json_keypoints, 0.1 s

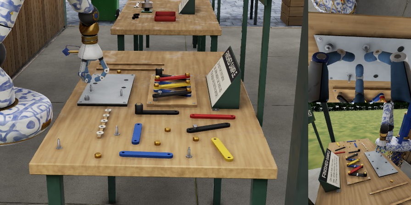R 244 358 918, 0 0 -100, 20 98 0, 23, tips 0 -20 132, 17 10 132, -17 9 133. Base. Camera 1043 -1329 1491, -29 90 -34, 95 31 0
{"arm": {"points": [244.3, 357.7, 1037.7, 239.9, 337.1, 917.6, 248.6, 379.1, 917.8], "thumb": [0.0, -19.9, 132.4], "index": [16.6, 9.6, 132.3], "middle": [-16.7, 9.4, 132.7]}, "base": [0.0, 0.0, 0.000]}

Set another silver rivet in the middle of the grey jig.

{"arm": {"points": [272.0, 319.0, 1054.4, 267.4, 298.0, 934.4, 276.2, 340.3, 934.4], "thumb": [0.0, -20.1, 132.5], "index": [16.8, 9.7, 132.2], "middle": [-16.2, 9.7, 132.9]}}
